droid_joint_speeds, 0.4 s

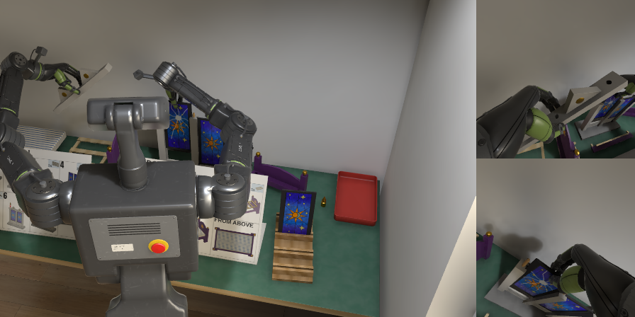R joints 82 12 -64 71 36 -93 62, 651 -70 347, 6 -2 -100, 96 -26 7, 0, tips 15 41 124, 23 53 125, 5 52 126, -10 41 57, -21 41 52. L joints 85 37 -53 43 105 -75 3, 659 253 419, -14 -66 -74, -97 23 -2, 26, tips 15 -28 124, 24 -69 125, 7 -69 125, -10 -37 59, -21 -40 52. Torso joints 467. Base. Camera -905 -167 1385, 77 -6 -64, -7 -100 1

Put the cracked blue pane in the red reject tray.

[0.36, -0.13, 0.16, -0.27, 0.12, -0.20, -0.23, 1.00, 0.000, 0.000, 0.000, 0.000, 0.000, 0.000, 0.000, 0.000, 0.000, 0.001, 0.004, -0.002, 0.000, 0.000, 0.000, 0.00, 0.00, 0.00, 0.00, 0.00, 0.00, 0.00, 0.88, 0.000, 0.000, 0.000, 0.000, 0.000, 0.000, 0.000, 0.000, 0.000, 0.000, 0.000, 0.000, 0.000, 0.000, 0.000, 0.000, 0.000, 0.000, 0.000]
